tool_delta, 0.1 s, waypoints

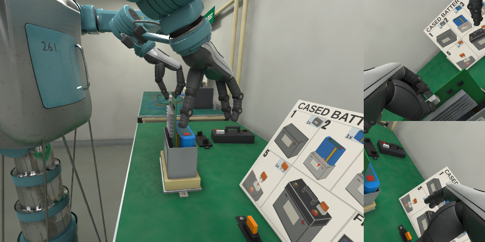R 54 92 357, 0 100 0, 83 0 55, 96, tips 15 -12 123, 21 106 124, 4 106 125. L -33 81 577, 6 100 4, -97 7 -22, 6, tips 16 -37 124, 23 -57 125, 5 -59 124. Base. Camera 345, 1 27 96, 100 -2 0

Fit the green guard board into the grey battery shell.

R500500500 L501502526500500500494t503471486i497520491m500508496 B500500500
